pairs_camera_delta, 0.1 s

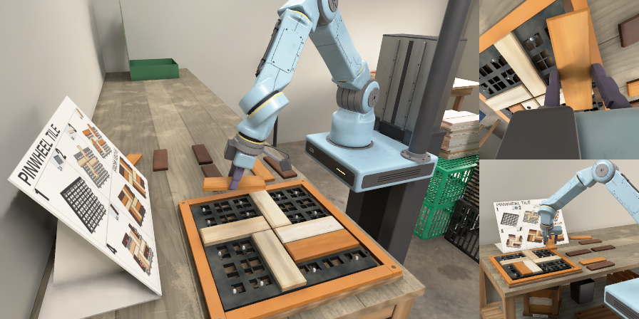R -13 54 681, -32 86 39, -8 -44 90, 45. Base. Camera 1304, 0 -90 -44

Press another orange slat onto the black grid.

position x=+2 y=+26 z=-28 rotation rx=-0.4 ry=-7.6 rz=-4.1 grip=-9
